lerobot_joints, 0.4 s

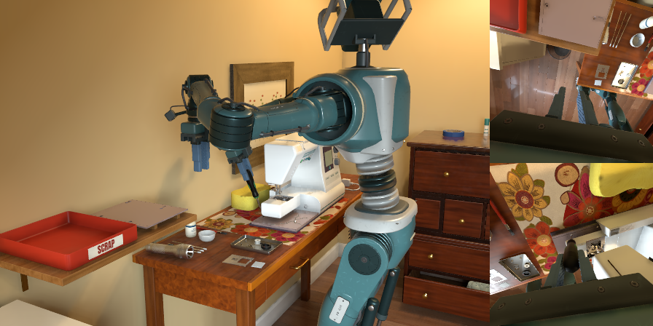R joints 85 23 -102 66 -85 94 -138, 509 -185 944, -28 -18 -94, 4 -98 18, 25. L joints 81 77 -68 123 95 -102 46, 357 328 1098, 0 0 -100, -1 -100 0, 23. Torso joints 472. Base. Camera -393 1389 1382, 49 -85 -21, -87 -50 -2
{"right_j1.pos": 84.9, "right_j2.pos": 22.8, "right_j3.pos": -102.3, "right_j4.pos": 65.6, "right_j5.pos": -85.0, "right_j6.pos": 94.1, "right_j7.pos": -137.9, "right_grip.pos": 23, "left_j1.pos": 80.6, "left_j2.pos": 76.6, "left_j3.pos": -67.5, "left_j4.pos": 122.8, "left_j5.pos": 95.3, "left_j6.pos": -102.3, "left_j7.pos": 46.0, "left_grip.pos": 21, "t1.pos": 472.1, "forward.pos": 0.0, "left.pos": 0.0, "turn_left.pos": 0.0}

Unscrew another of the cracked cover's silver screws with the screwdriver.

{"right_j1.pos": 85.0, "right_j2.pos": 23.5, "right_j3.pos": -101.7, "right_j4.pos": 66.6, "right_j5.pos": -85.2, "right_j6.pos": 93.8, "right_j7.pos": -163.7, "right_grip.pos": 0, "left_j1.pos": 80.6, "left_j2.pos": 76.6, "left_j3.pos": -67.5, "left_j4.pos": 122.8, "left_j5.pos": 95.3, "left_j6.pos": -102.3, "left_j7.pos": 45.9, "left_grip.pos": 21, "t1.pos": 471.9, "forward.pos": 0.0, "left.pos": 0.0, "turn_left.pos": 0.0}
